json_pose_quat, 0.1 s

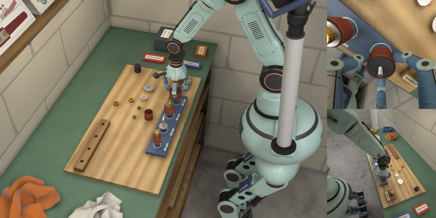R 376 -20 87, -1 0 -100, 16 -99 0, 51, tips 0 -34 146, 29 16 146, -28 16 146. Base. Camera 49 1290 1268, 20 -69 -69, -96 -28 0
{"arm": {"position": [0.376, -0.020, 0.087], "rotation": [0.000, 0.997, 0.081, -0.003], "gripper": 0.051, "thumb": [0.000, -0.034, 0.146], "index": [0.029, 0.016, 0.146], "middle": [-0.028, 0.016, 0.146]}, "base": [0.000, 0.000, 0.000]}

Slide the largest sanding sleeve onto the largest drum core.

{"arm": {"gripper": 0.058, "thumb": [0.000, -0.039, 0.146], "index": [0.033, 0.018, 0.146], "middle": [-0.032, 0.019, 0.146]}}
